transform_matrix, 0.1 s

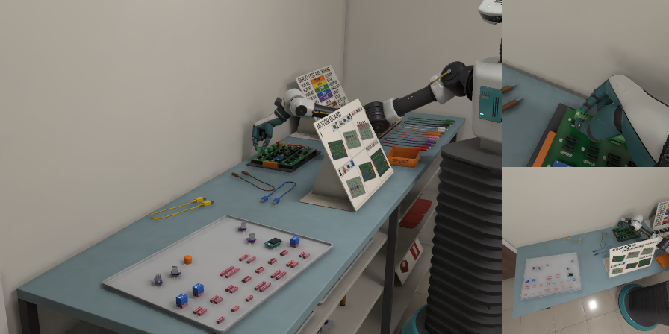R 551 -654 64, 31 18 -94, 49 -87 -1, 2, tips 15 34 124, 16 58 125, 6 45 63, -10 43 55, -22 42 51. Base. Camera 1758 1211 722, -50 -80 -31, -85 53 0
matrix: 0.818 0.488 0.305 0.551 0.454 -0.873 0.178 -0.654 0.353 -0.007 -0.935 0.064; gripper: 0.002; thumb: 0.015 0.034 0.124; index: 0.016 0.058 0.125; middle: 0.006 0.045 0.063; ring: -0.010 0.043 0.055; little: -0.022 0.042 0.051
base: 0.000 0.000 0.000

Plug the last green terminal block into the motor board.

matrix: 0.823 0.480 0.304 0.551 0.444 -0.877 0.184 -0.654 0.355 -0.017 -0.935 0.055; gripper: 0.000; thumb: 0.017 0.048 0.120; index: 0.018 0.046 0.121; middle: 0.006 0.044 0.063; ring: -0.010 0.043 0.056; little: -0.021 0.041 0.052
